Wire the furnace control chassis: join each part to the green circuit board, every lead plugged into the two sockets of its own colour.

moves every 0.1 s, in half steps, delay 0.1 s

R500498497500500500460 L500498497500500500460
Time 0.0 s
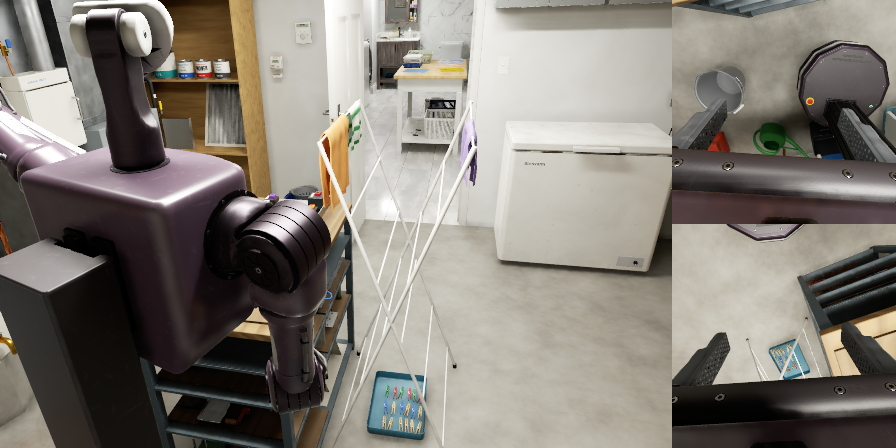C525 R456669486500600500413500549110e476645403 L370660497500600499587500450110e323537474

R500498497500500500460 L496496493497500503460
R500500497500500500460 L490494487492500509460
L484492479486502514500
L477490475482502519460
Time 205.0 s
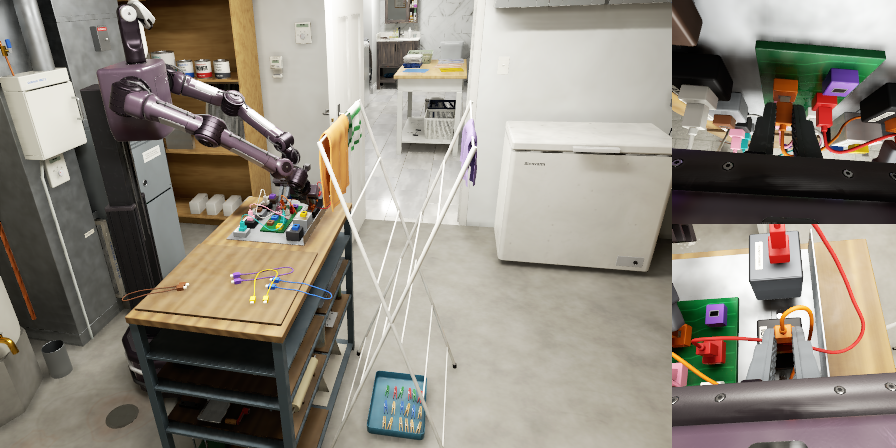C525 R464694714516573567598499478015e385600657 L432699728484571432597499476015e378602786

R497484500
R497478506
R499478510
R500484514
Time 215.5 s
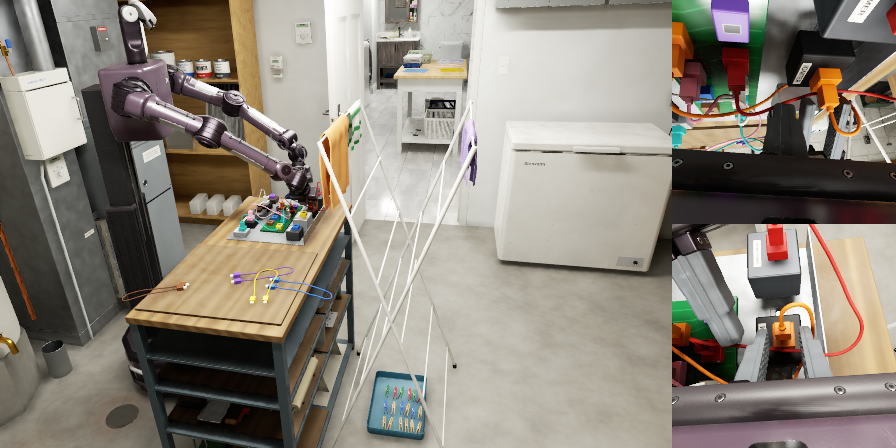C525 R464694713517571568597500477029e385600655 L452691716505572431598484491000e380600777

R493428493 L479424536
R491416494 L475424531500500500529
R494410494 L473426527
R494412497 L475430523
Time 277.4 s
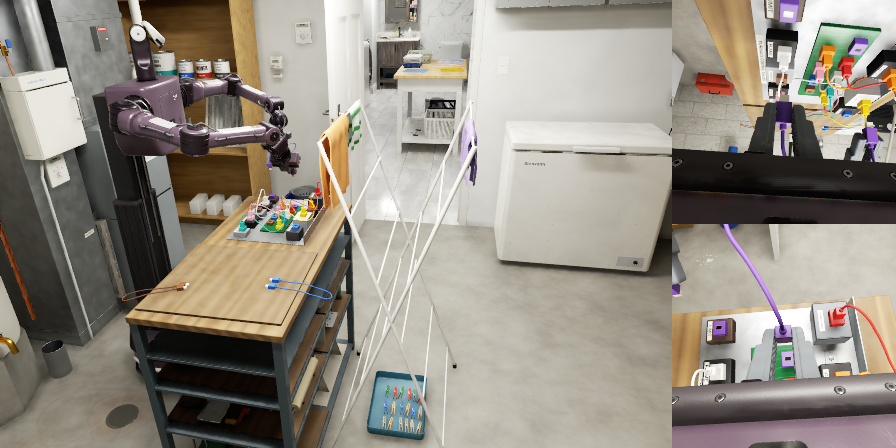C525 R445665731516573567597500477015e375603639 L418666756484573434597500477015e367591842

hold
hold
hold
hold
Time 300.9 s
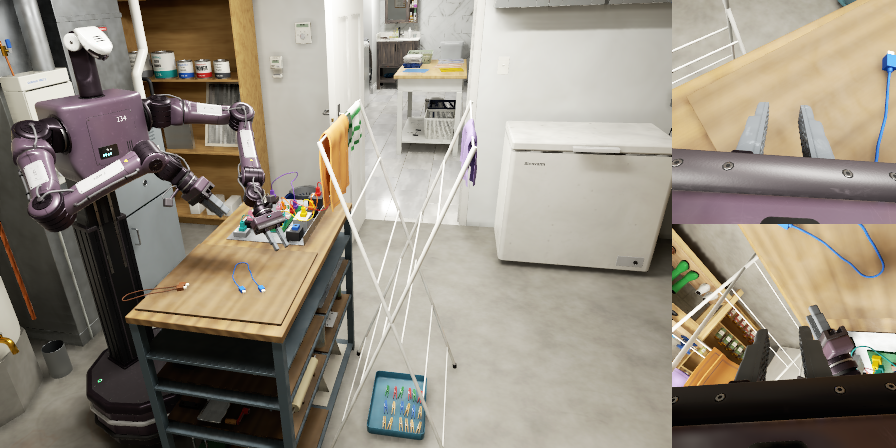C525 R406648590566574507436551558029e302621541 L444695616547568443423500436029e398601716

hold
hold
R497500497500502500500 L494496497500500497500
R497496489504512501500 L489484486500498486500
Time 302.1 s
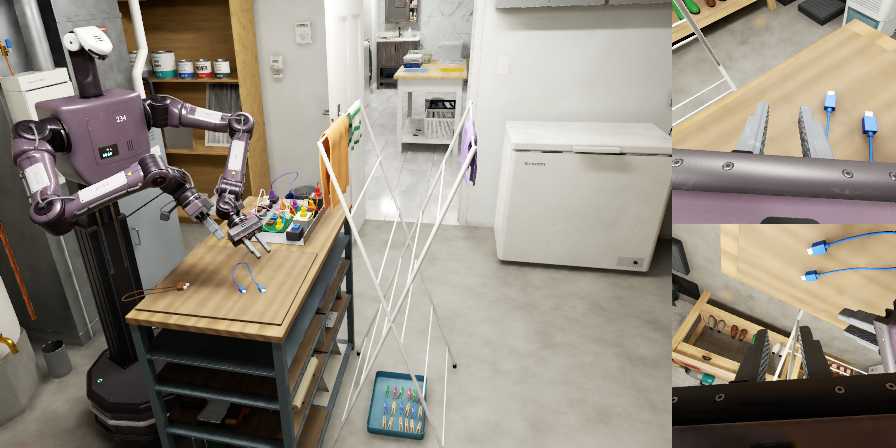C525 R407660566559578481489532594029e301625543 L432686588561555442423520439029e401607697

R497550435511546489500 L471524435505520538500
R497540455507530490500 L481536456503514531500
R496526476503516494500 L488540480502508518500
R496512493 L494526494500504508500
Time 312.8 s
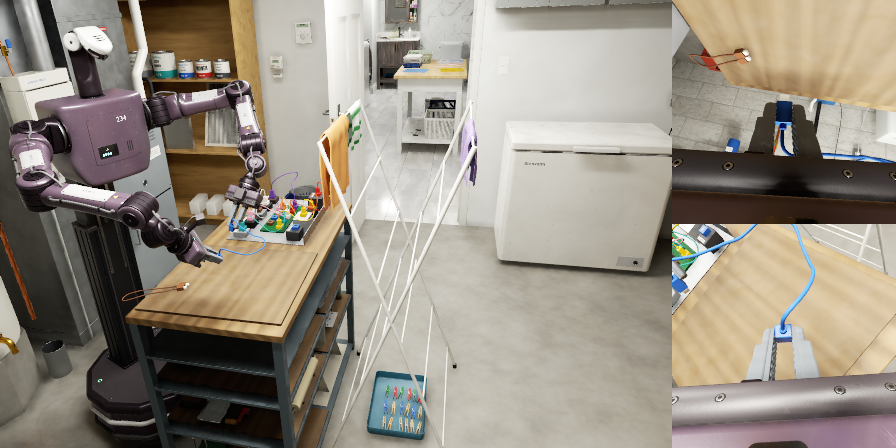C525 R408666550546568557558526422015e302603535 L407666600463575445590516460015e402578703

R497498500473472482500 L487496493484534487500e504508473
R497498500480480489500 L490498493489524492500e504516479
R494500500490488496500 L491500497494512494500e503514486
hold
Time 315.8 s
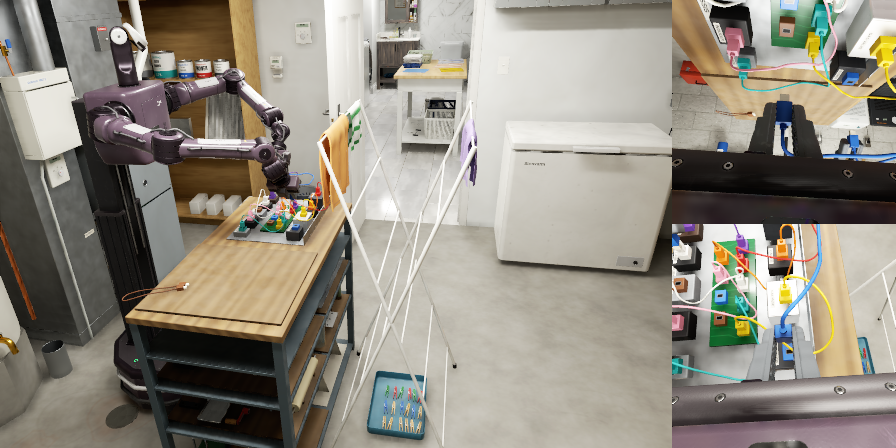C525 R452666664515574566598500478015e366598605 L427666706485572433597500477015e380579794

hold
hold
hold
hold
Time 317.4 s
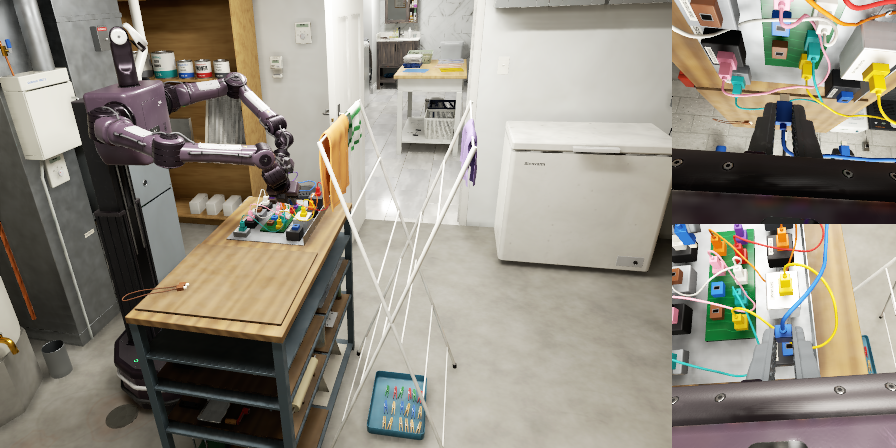C525 R450672660515574565597500477015e365601603 L430678706484573433597500477015e383586789

R490536496 L503548506
R493528499 L500532503
R494516500 L499516501
hold
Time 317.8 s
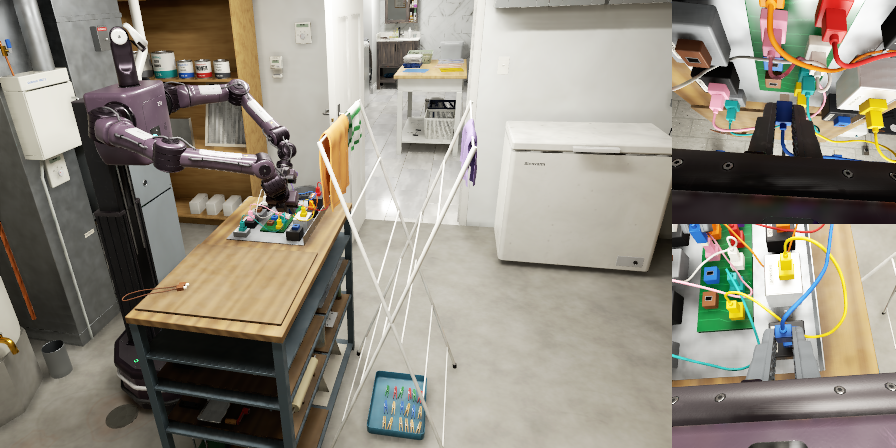C525 R449680659515574565597499478015e365604604 L431688707484573433597500477015e384591787

hold
hold
hold
hold
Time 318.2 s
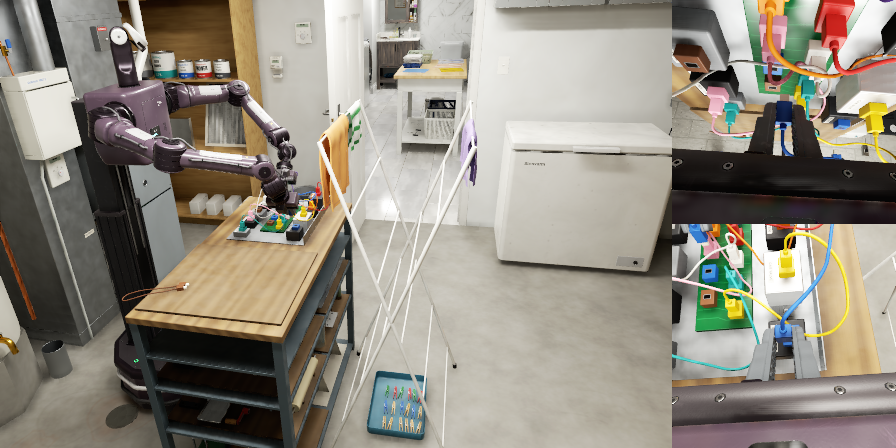C525 R449680659515575565597499477015e365604604 L431688707484573433597500477015e384591787

R499496501 L499496501
R499494501
hold
hold
hold
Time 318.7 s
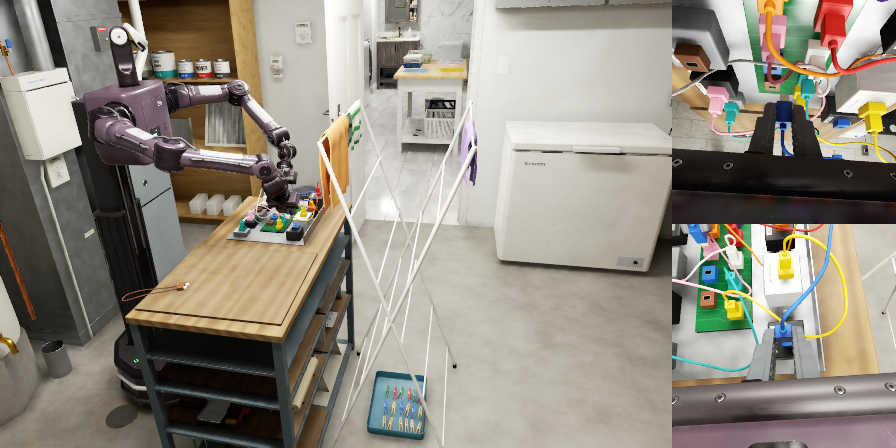C525 R449680659515575565597499478015e365604604 L431688707484573433597500477015e384591787

R494504497 L490498496
R491512494 L483500492
R491522494501500501500 L479500487
R494528497 L477500486
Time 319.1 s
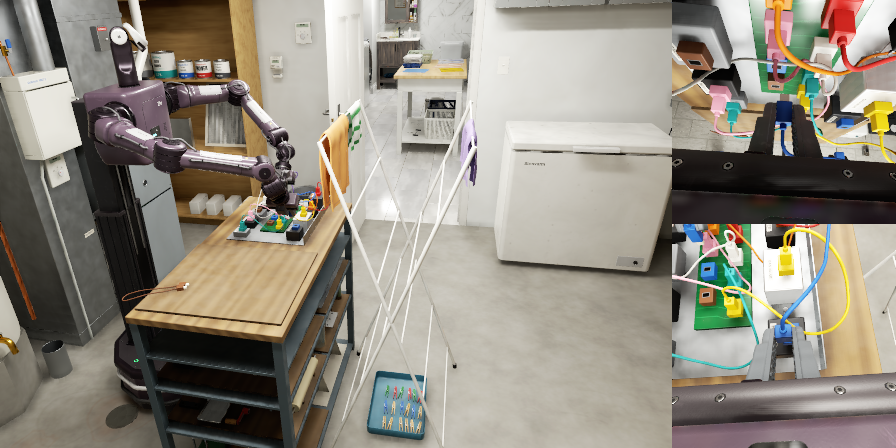C525 R449682658515574565597500477015e365605604 L429688706484573433597500477015e384591787

R496530501 L480500489
R496528501 L487502493
R496516501
L496498499
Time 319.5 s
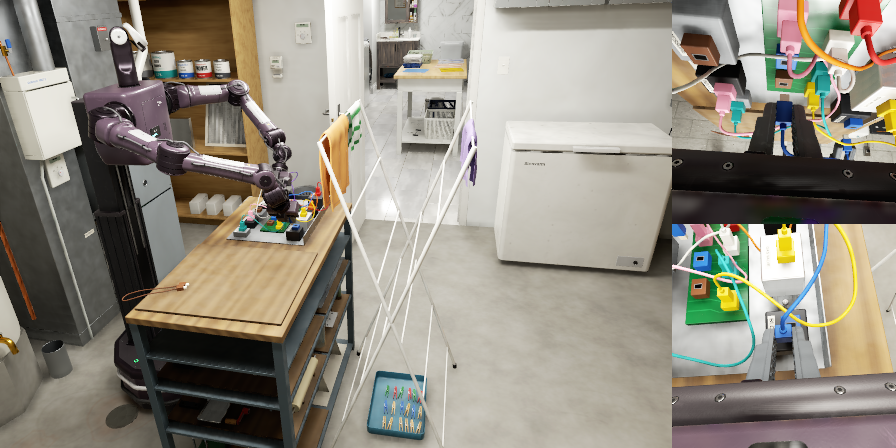C525 R449689658515574565597500478015e366608607 L426689703484573433597500477015e384591788

hold
hold
R499502504 L497506500
R501506507500500497500 L499514501501500501500
R506504511 L499522501
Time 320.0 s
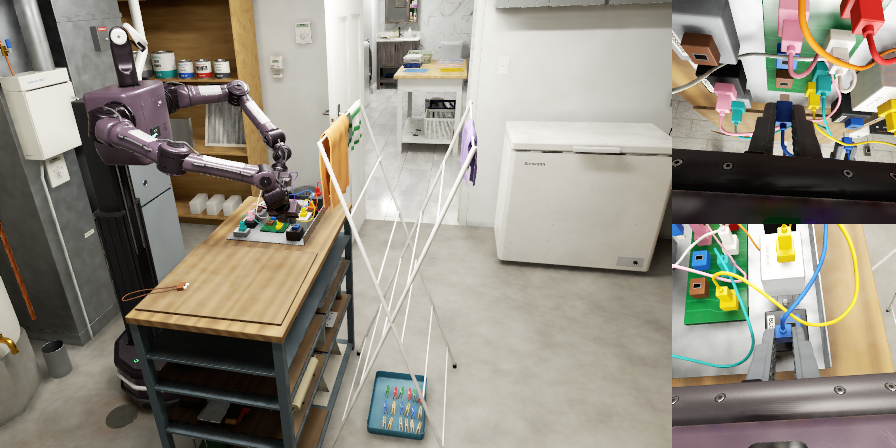C525 R449689658515574565597500478015e366608608 L426689703484573433597500477015e384591788

R509500514 L497524500
R506500514 L496524499
R503498508 L497520500
R499498504 L499516501
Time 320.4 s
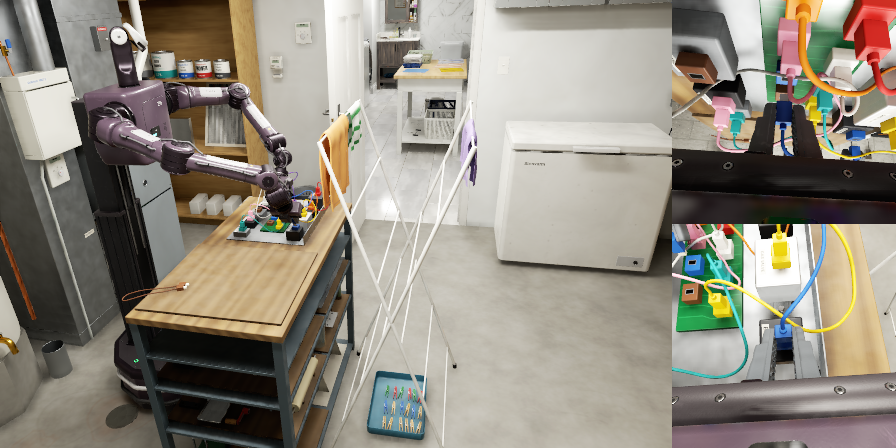C525 R451690661516574565597499478015e368608611 L426695703484573434597501477015e385594786

L497514500
R494500500 L497508500
R494502500 L497506500
R494506500 L497508500
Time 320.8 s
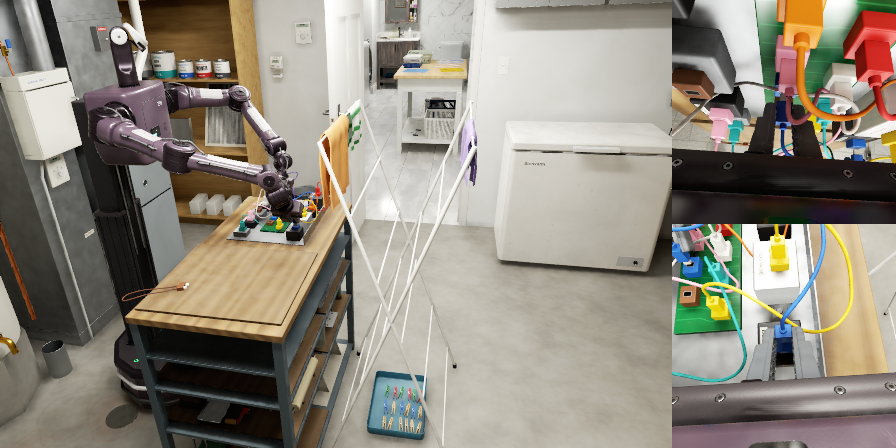C525 R452690662516574565597499478015e368608612 L426698704484573434597501477015e385596785

R494508500 L497508500
R494508500 L497508500500500500500
R494510500 L497510500
hold
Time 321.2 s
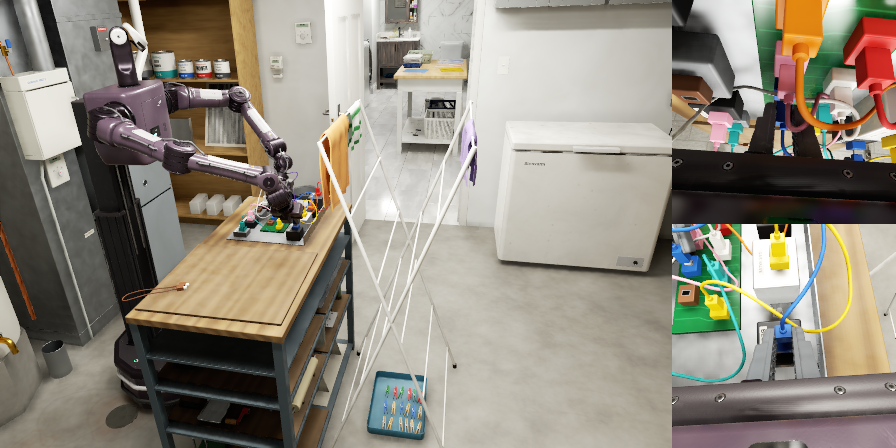C525 R452691662516574566597499478015e368609613 L426699704484572433597500477015e385598784

hold
hold
R496506499503500500500 L496516499
R496506499507500499500 L494524497
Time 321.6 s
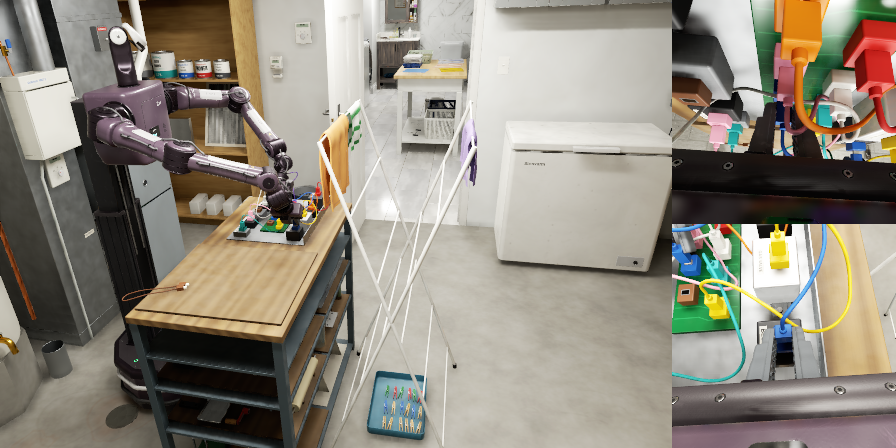C525 R452691662516574566597499478015e368609614 L426699704484572433597500477015e385598784

L494528497503500500500
L494528494506500500500
R497514503497500503500
R497522506496500504500
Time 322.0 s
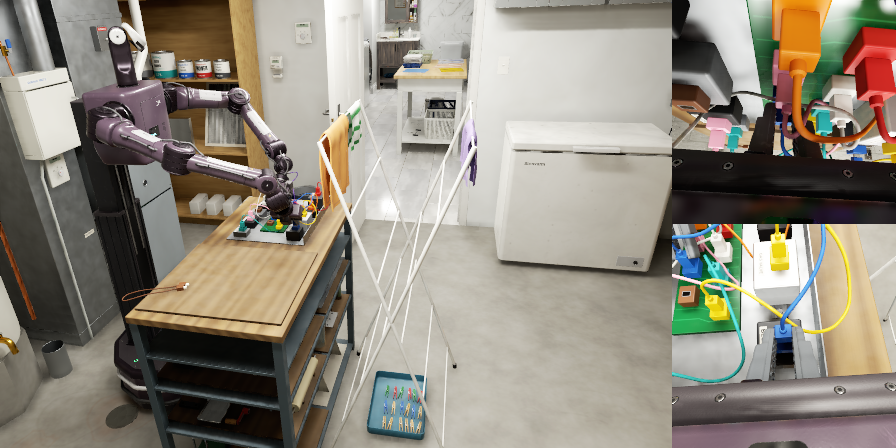C525 R452691662517571568597498477015e369610615 L426701703484573433597500477015e386599782

R497528506494500503500 L496514499501498501500
R497530506 L496504501499498501500
R497526506496500501500 L496502499499500501500
R497524503 L496502499
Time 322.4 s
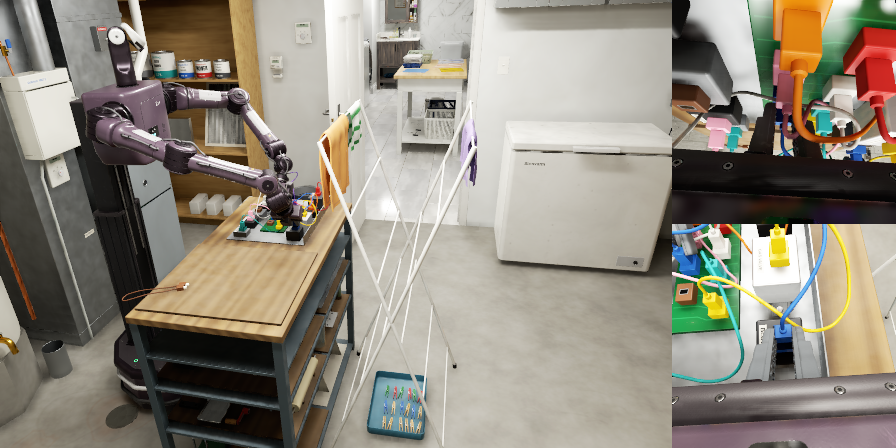C525 R452693662516572568597499478015e369611617 L426701703484572433597500477015e385599783

R496514501497500500500
R496504499500500500500
R496500499
hold
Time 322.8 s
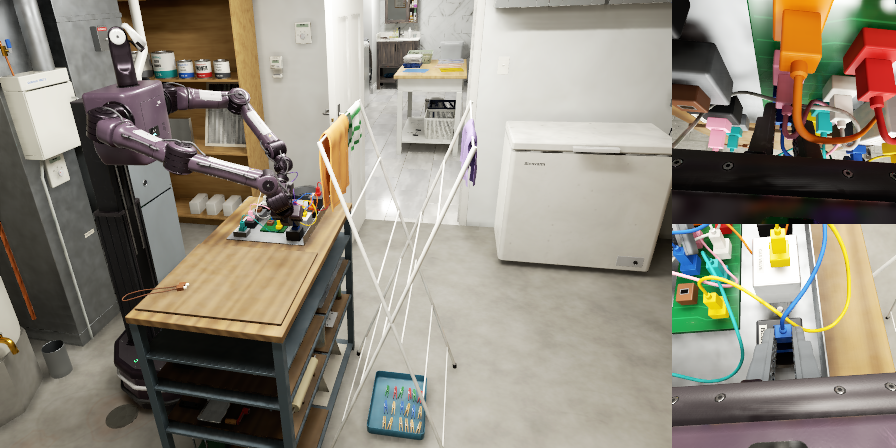C525 R452693662516572568598499478015e369610615 L426701703484572433597500477015e385599783

hold
R496496501501502499500 L496498501
R496494499 L496496501499500501500
L496494501
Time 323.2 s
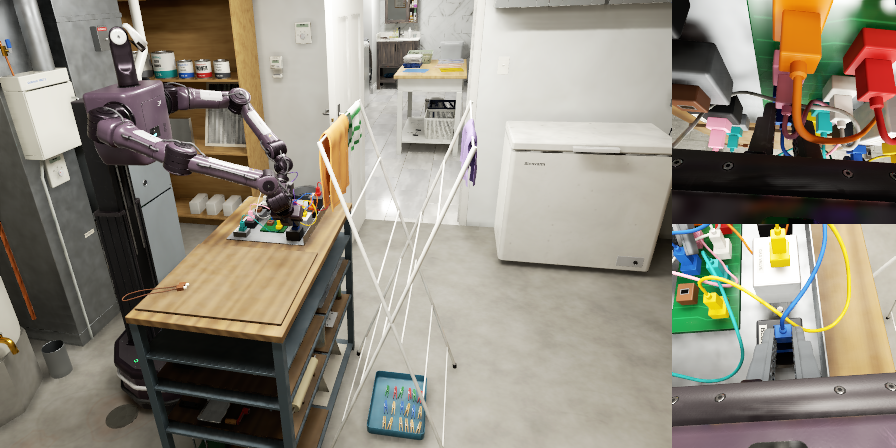C525 R452693662516572568597499477015e368611614 L426701703484572433597500477015e385599784

hold
hold
R496496499501500499500 L496498501
R496498499501500499514 L496500501497500500514
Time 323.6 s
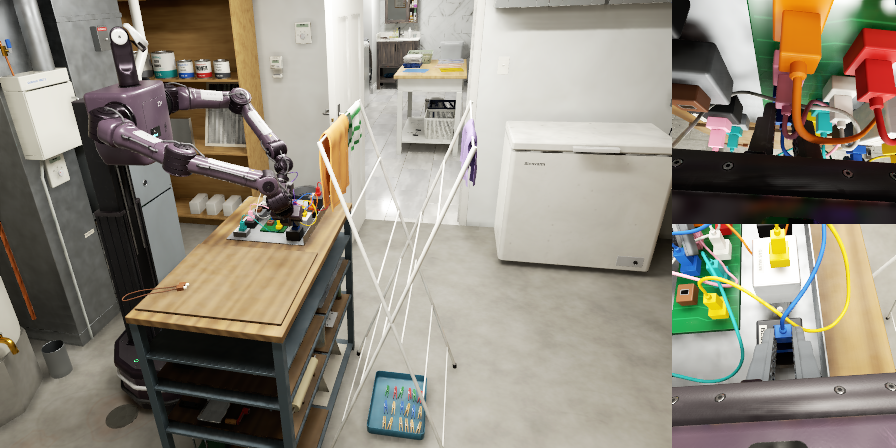C525 R452693662516571568597499478015e368611613 L426701703484572433597501477015e385599784

R496500499
hold
hold
hold
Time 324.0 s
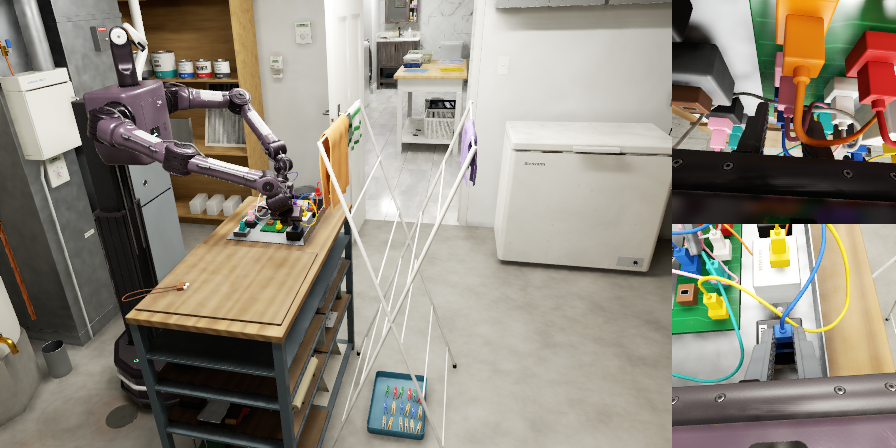C525 R452693661516571568597499478029e368611614 L426701704484571432597500477029e385599784

hold
R494494500 L497496500
R493484496 L499484504
R491470492 L500466508
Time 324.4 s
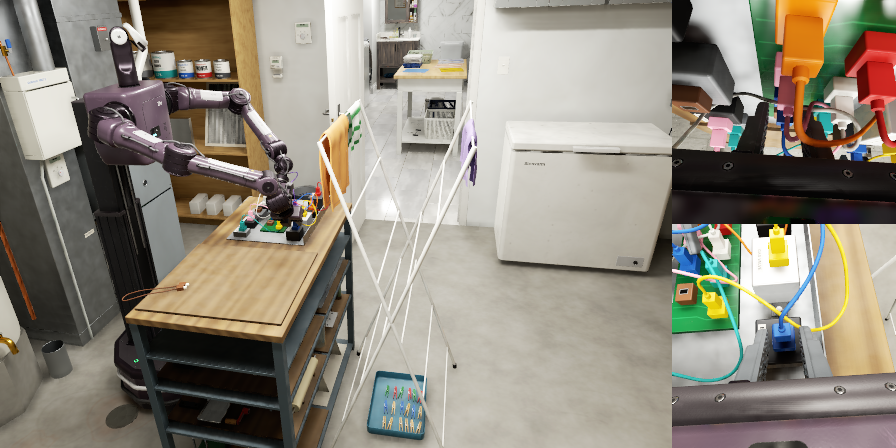C525 R452693661516571568597499478029e368611614 L426701704483571432597501477029e385599784

R491454492 L500442508
R491440492 L500426508
R493434496 L499416504
R493432496 L500414503
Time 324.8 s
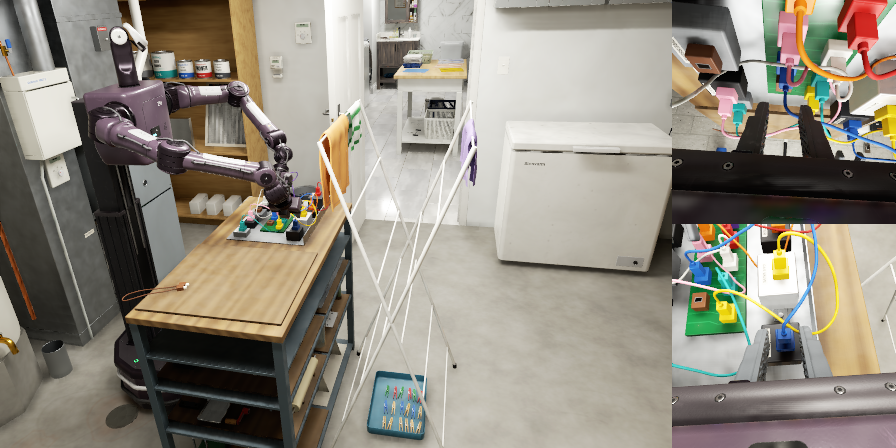C525 R451682659517571568597499477029e366606607 L426688706484571432597500477029e383592789

R494432497 L500412503
R496434499e504478496 L499414501
R496444501 L497428500
R496458501 L497448500
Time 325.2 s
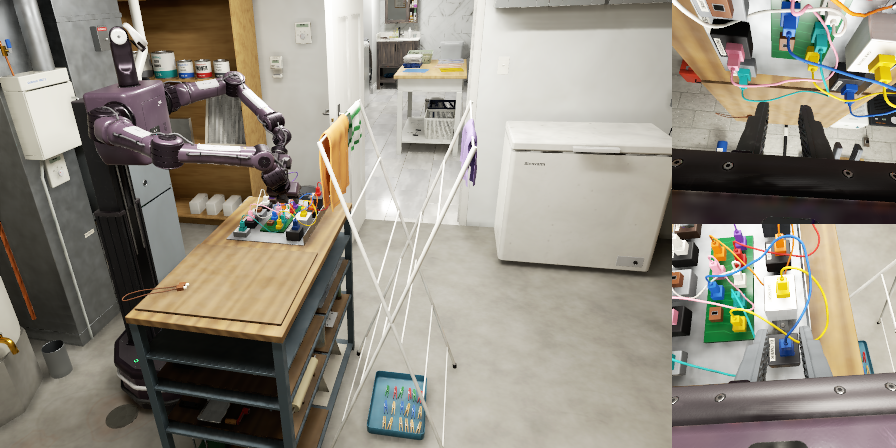C525 R451666659517571568597499477029e364600601 L427667706484571432597500477029e379581795

R496478499 L497472500
R497492500 L499490499
R496500501
hold
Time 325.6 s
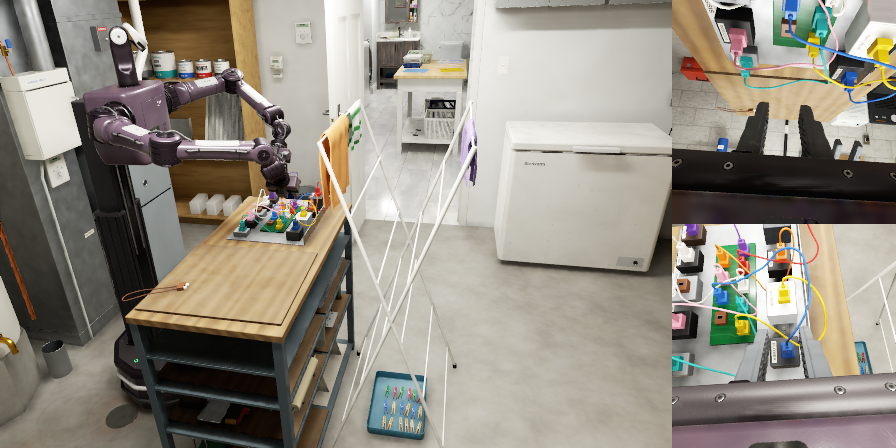C525 R451664659516571568597499478029e364598601 L427664706483571432597500477029e378579796

hold
B498495499
B495485498
B492474496
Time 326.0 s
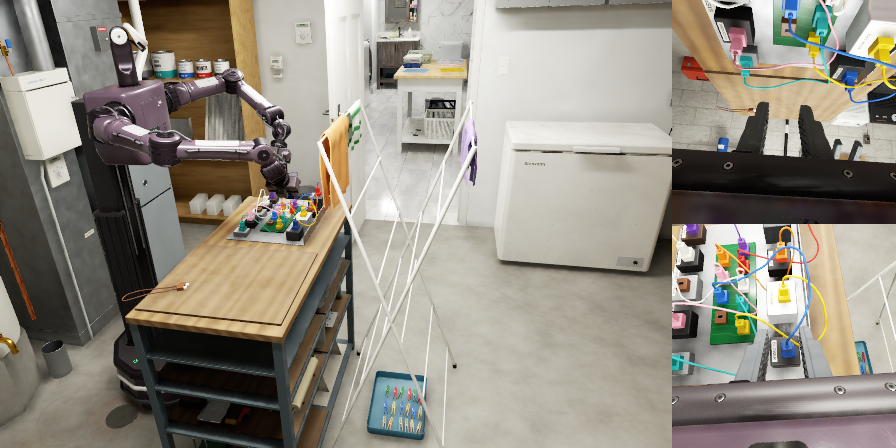C525 R450664657516571568597499477029e363598598 L426664705483571431597501477029e377579793

B489465494
B487456492
B485449492
B483443492
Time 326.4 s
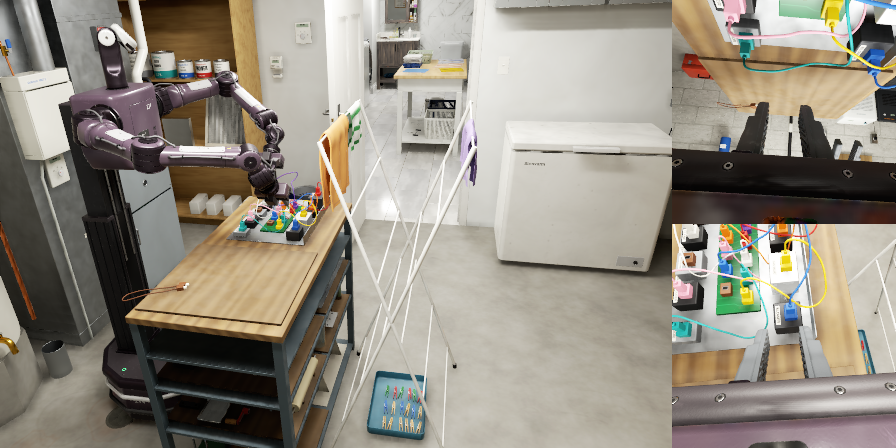C525 R443664639518571568597499476029e355598584 L419664687482571432597501475029e373579780

B481440490
B480439489
B480440489
B482442490
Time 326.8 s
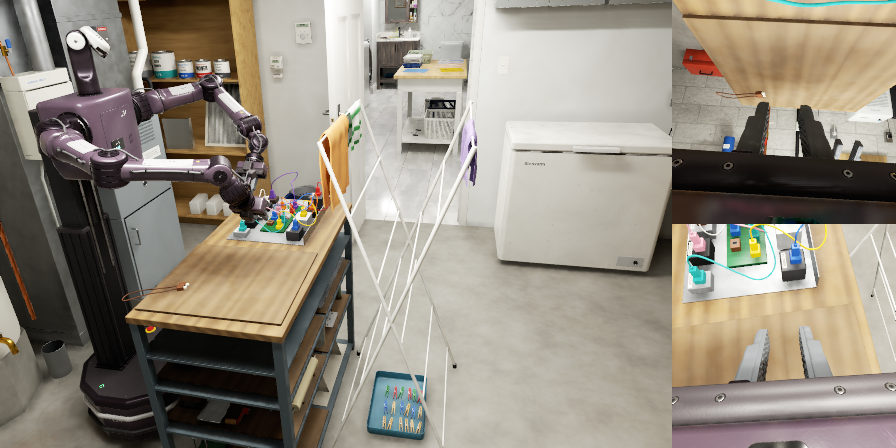C525 R428663608520571567596499472029e339598557 L406663657480571433596500472029e363579753

R496500504 B483445491
R499500504 B485450492
B487458493
B490466494
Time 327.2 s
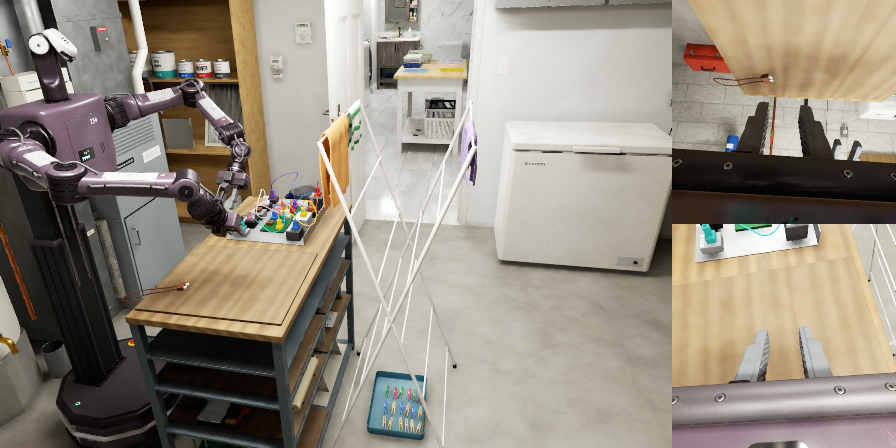C525 R413663580522571567595499470029e322598530 L392663629478571434595500469029e352579723

R503500508 B492475496
B495486498
hold
L499498507500500500500
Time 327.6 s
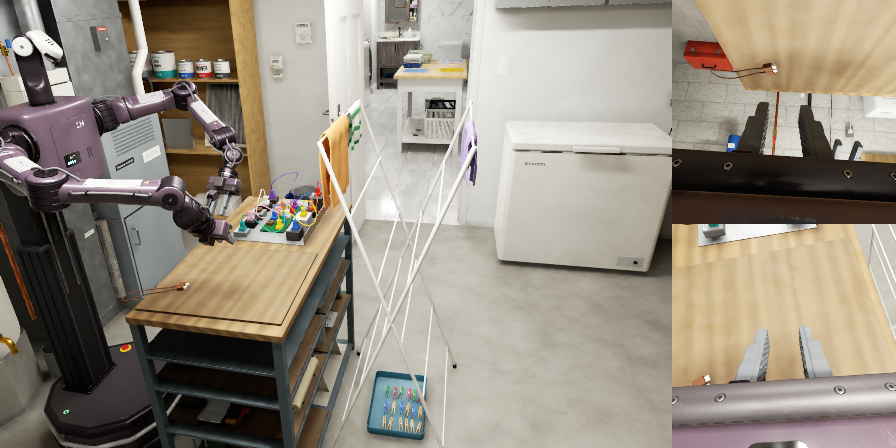C525 R409664572523571567595499469029e318598523 L389664622477571434595500468029e349579716

hold
hold
hold
hold
